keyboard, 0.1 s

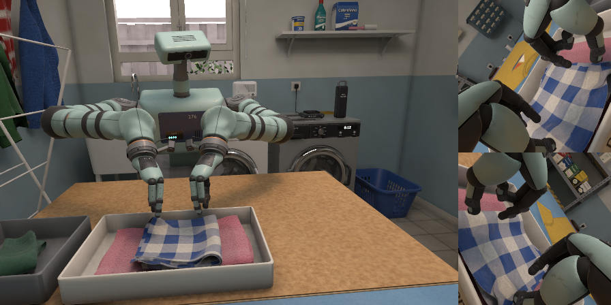R -160 264 545, 1 99 -14, 42 -14 -90, 14, tips 13 20 104, 13 58 105, 6 36 62. L -63 263 554, 1 99 -14, 26 13 96, 14, tips 13 -21 104, 12 -58 105, 6 -36 62. Base. Camera 1161, -1 25 97, 100 2 0

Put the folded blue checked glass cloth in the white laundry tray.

R> r12 w5 i1 L> r11 w5 i1 x1
